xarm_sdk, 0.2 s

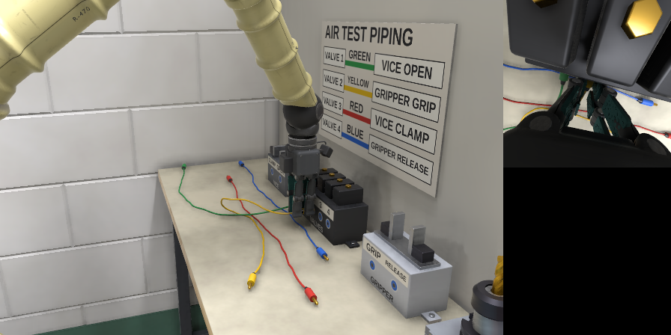R 783 -275 51, 0 0 -100, -36 -93 0, 12. Base. Camera 95 -991 479, 57 76 -32, 79 -61 -1
arm.set_servo_cartesian([783.0, -275.2, 50.7, 180.0, 0.0, -21.2])
arm.set_gripper_position(91)
base.move(0.0, 0.0, 0.0)

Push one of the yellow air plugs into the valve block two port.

arm.set_servo_cartesian([781.5, -274.4, 51.3, 180.0, -0.1, -21.2])
arm.set_gripper_position(206)
base.move(-0.1, 0.0, 0.0)
